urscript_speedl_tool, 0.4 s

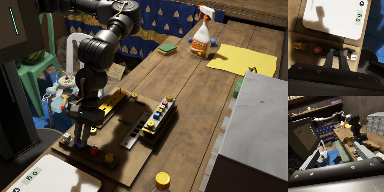R -499 323 443, 61 20 77, 78 2 -63, 110. L -176 601 523, -19 91 -37, -89 0 46, 17. Camera 655, 3 61 79, 100 -5 0

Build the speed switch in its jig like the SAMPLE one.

speedl(in_tool([0.000, 0.000, 0.000, 0.00, 0.00, 0.00]), a=5) # right
rq_move(0) # right
speedl(in_tool([-0.011, 0.011, -0.127, 0.00, 0.00, 0.00]), a=5) # left
rq_move(255) # left
